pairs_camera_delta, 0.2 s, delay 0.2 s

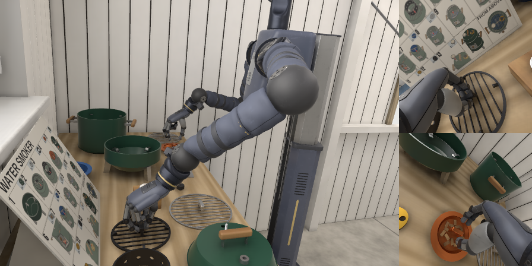R -114 19 1363, -8 95 30, -96 0 -27, 35, tips 15 22 124, 23 72 126, 7 72 125, -10 40 66, -21 39 60. L -154 243 774, -8 95 30, 94 -2 33, 7, tips 15 -35 124, 24 -56 126, 6 -57 125, -10 -41 57, -22 -41 52. Base. Camera 1251, 8 -95 -30

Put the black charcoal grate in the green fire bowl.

R: position x=+0 y=+0 z=+0 grip=-1 thumb thumb_x=+0 thumb_y=+0 thumb_z=+0 index index_x=+0 index_y=+0 index_z=+0 middle middle_x=+0 middle_y=+0 middle_z=+0 little little_x=+0 little_y=+0 little_z=+0 | L: position x=+1 y=-14 z=-3 grip=-7 thumb thumb_x=+2 thumb_y=-19 thumb_z=-7 index index_x=-2 index_y=+10 index_z=-4 middle middle_x=+0 middle_y=+8 middle_z=-4 ring ring_x=+0 ring_y=-1 ring_z=-1 little little_x=+0 little_y=+0 little_z=+0 | base forward=+0 left=+0 turn_left=+0.0
